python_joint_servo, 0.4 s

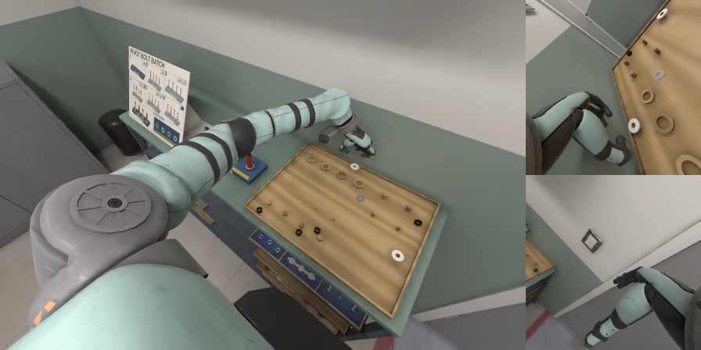R joints 103 99 -51 106 140 -117 75, 406 -352 507, 0 0 -100, 100 0 0, 81, tips 13 -10 103, 18 89 104, 3 90 105. L joints 64 35 -48 53 107 -66 -43, 640 159 75, 18 5 -98, -29 96 0, 23, tips 14 -15 91, 14 -64 91, 5 -36 62. Torso joints 280. Base. Head 40 47. Camera 99 50 583, 45 44 -77, 64 -76 -6
right.servo_j([1.805, 1.732, -0.891, 1.846, 2.437, -2.041, 1.304])
right.gripper.move(0.081)
right.move_thumb(0.013, -0.010, 0.103)
right.move_index(0.018, 0.089, 0.104)
right.move_middle(0.003, 0.090, 0.105)
left.servo_j([1.117, 0.616, -0.838, 0.930, 1.875, -1.160, -0.748])
left.gripper.move(0.023)
left.move_thumb(0.014, -0.015, 0.091)
left.move_index(0.014, -0.064, 0.091)
left.move_middle(0.005, -0.036, 0.062)
torso.move(0.280)
base.move(0.000, 0.000, 0.000)
head.move(0.702, 0.819)

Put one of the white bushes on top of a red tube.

right.servo_j([1.805, 1.733, -0.890, 1.846, 2.438, -2.040, 1.303])
left.servo_j([1.129, 0.521, -0.820, 0.783, 1.879, -1.147, -0.893])
left.move_thumb(0.014, -0.014, 0.091)
left.move_middle(0.006, -0.036, 0.061)
